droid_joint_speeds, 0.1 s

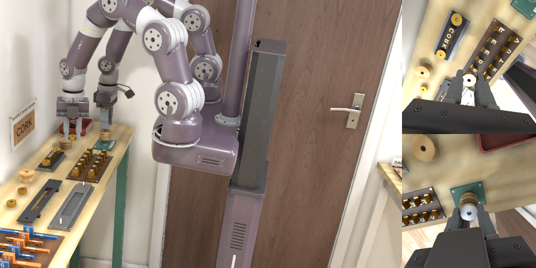R joints -4 21 37 102 -1 20 0, 398 -168 910, 1 0 -100, 8 -100 0, 33. L joints -20 23 30 95 0 31 137, 420 58 944, 0 0 -100, -89 -46 0, 25. Torso joints 747. Base. Camera -162 1267 1529, 13 -92 -38, -97 -19 12

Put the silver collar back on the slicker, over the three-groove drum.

[0.01, 0.07, 0.01, -0.05, 0.01, -0.03, 0.13, 0.75, 0.00, 0.00, 0.00, 0.00, 0.00, 0.00, 0.00, 1.00, 0.000, 0.000, 0.000, 0.00]
